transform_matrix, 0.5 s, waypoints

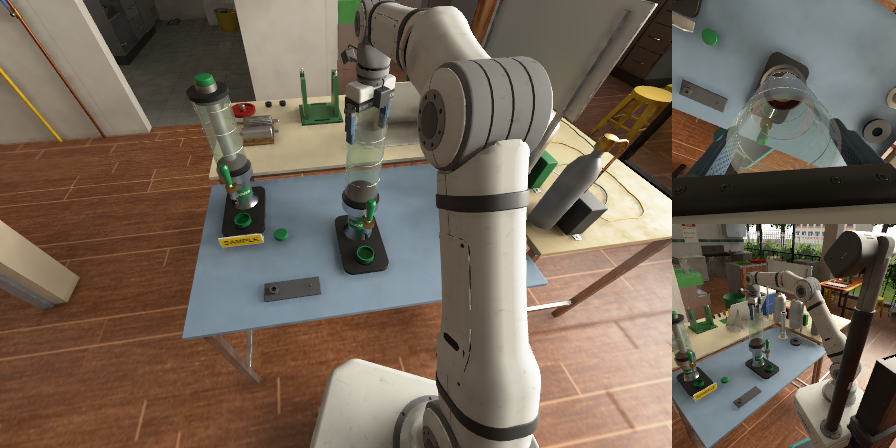R 624 262 1164, 0 0 -100, 82 -57 0, 99. Base. Camera -1 171 1544, 63 17 -76, 26 -96 0
matrix: 0.571 0.821 0.003 0.624 0.821 -0.571 -0.003 0.262 -0.001 0.004 -1.000 1.164; gripper: 0.099
base: 0.000 0.000 0.000

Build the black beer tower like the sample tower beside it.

matrix: 0.774 0.634 -0.001 0.623 0.634 -0.774 -0.004 0.261 -0.004 0.002 -1.000 1.166; gripper: 0.110
